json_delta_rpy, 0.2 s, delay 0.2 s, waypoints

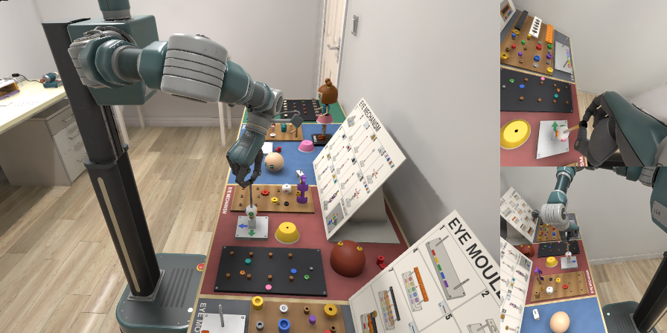R 403 -199 151, -1 0 -100, -53 -85 0, 4, tips 18 33 106, 18 60 108, 6 45 62, -10 43 56, -22 42 51. Base. Camera 473 -872 615, -8 85 -52, 100 8 -4

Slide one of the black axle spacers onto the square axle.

{"arm": {"position": {"x": -0.3, "y": 0.5, "z": -3.5}, "rotation": {"roll": 0.6, "pitch": -0.2, "yaw": 0.5}, "grip": 0.00, "thumb": {"thumb_x": 0.4, "thumb_y": 3.6, "thumb_z": -1.7}, "index": {"index_x": 0.7, "index_y": -5.7, "index_z": -2.6}, "middle": {"middle_x": 0.0, "middle_y": -0.9, "middle_z": 0.8}, "ring": {"ring_x": -0.2, "ring_y": -0.7, "ring_z": 0.4}, "little": {"little_x": 0.3, "little_y": 0.0, "little_z": 0.0}}}
